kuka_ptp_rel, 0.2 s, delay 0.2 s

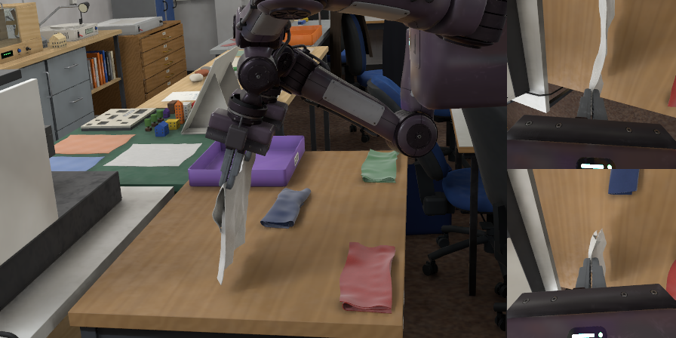R joints 6 -7 -16 119 -34 -112 140, 466 -82 213, 33 -3 -94, -94 7 -33, 2. L joints 106 32 -113 115 -67 -12 77, 479 97 214, 33 -3 -94, -94 7 -33, 2. Torso joints 829. Base. Camera 275 1360 618, 12 -95 -29, -99 -10 -7

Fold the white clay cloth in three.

R: PTP_REL {A1 -3.30, A2 1.21, A3 -1.89, A4 3.99, A5 -1.09, A6 -0.40, A7 2.58}
R: GRIP(3.9)
L: PTP_REL {A1 0.28, A2 1.16, A3 0.13, A4 4.51, A5 -0.96, A6 -1.83, A7 2.81}
L: GRIP(3.7)
